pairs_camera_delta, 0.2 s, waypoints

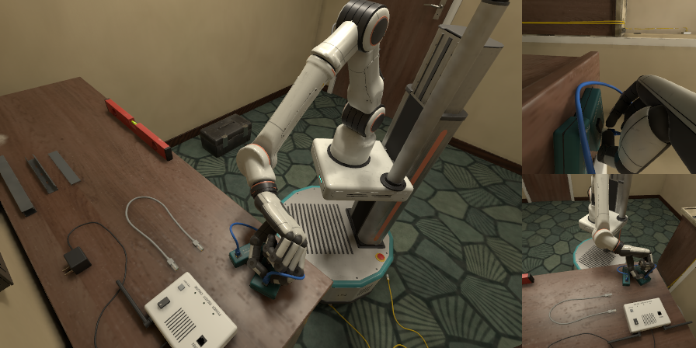R 13 241 600, -38 91 -17, 86 28 -42, 0, tips 24 50 155, 26 79 157, 9 62 94, -14 59 84, -31 57 76. Camera 1402, 7 -73 -68

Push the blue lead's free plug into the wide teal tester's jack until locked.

position x=+0 y=+0 z=+0 rotation rx=-0.1 ry=+0.0 rz=+0.0 grip=+7 thumb thumb_x=+1 thumb_y=-5 thumb_z=+0 index index_x=-1 index_y=+8 index_z=+0 middle middle_x=-1 middle_y=-1 middle_z=+10 ring ring_x=+0 ring_y=-1 ring_z=+5 little little_x=+0 little_y=-1 little_z=+5
